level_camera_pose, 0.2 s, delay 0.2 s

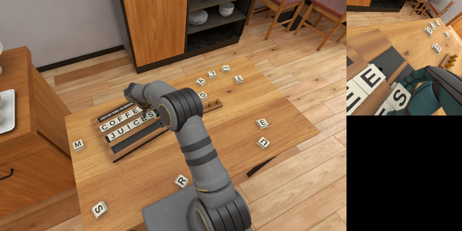R -107 754 501, -22 97 -13, 79 26 56, 48, tips 13 9 105, 20 70 106, 6 69 106. Base. Camera 794, 0 84 55, 100 0 0
R473689375478597487579526556048t500500500i500500500m500500500 B500500500

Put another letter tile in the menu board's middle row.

R471689374478597487579526556048m499499500
